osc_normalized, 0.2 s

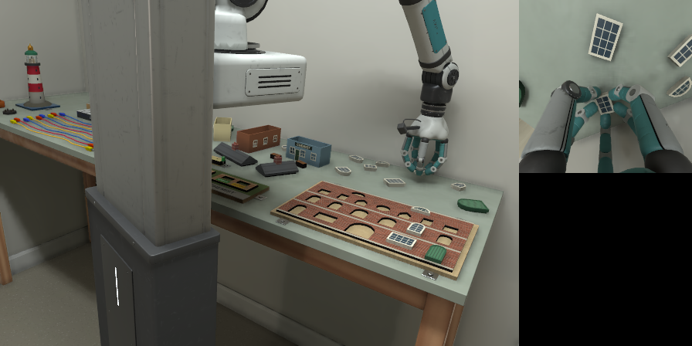R 662 -98 889, 0 0 -100, 93 38 0, 33, tips 0 -25 146, 20 -6 146, 13 17 146, -16 22 146, -19 -6 146. Base. Camera -372 -625 1244, 61 71 -35, 77 -63 6

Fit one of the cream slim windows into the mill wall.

[-0.218, -0.144, 0.058, -0.001, -0.002, 0.042, 0.77, 0.000, 0.000, 0.000, 0.000, 0.000, 0.000, 0.000, 0.000, 0.000, 0.000, 0.000, 0.000, 0.000, 0.000, 0.000, 0.000, 0.000, 0.000]
